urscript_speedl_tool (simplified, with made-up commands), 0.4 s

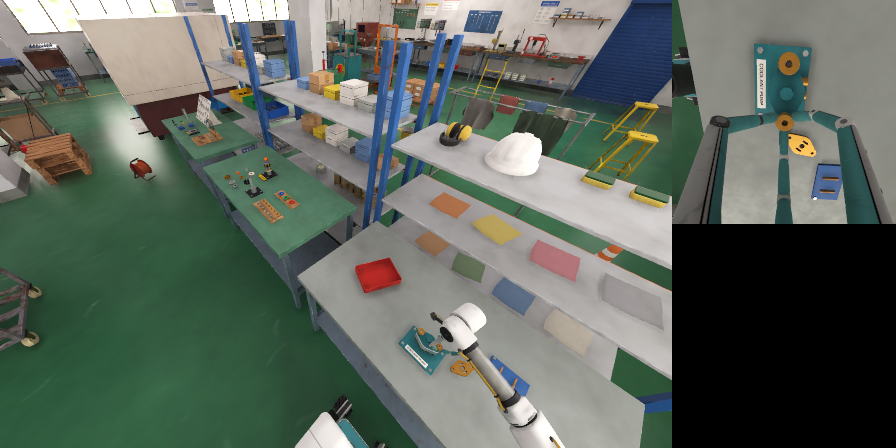R 422 1016 293, 0 100 0, 97 0 26, 22, tips 0 -17 199, 16 10 199, -15 8 199. Base. Camera 1986, 0 71 71, 100 0 0

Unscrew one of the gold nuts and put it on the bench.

speedl(in_tool([-0.001, 0.000, 0.000, 0.00, 0.00, -2.08]), a=5)
rq_move(244)
set_thumb([0.000, 0.000, 0.000])
set_index([0.000, 0.000, 0.000])
set_middle([0.000, 0.000, 0.000])
set_base([0.000, 0.000, 0.000])
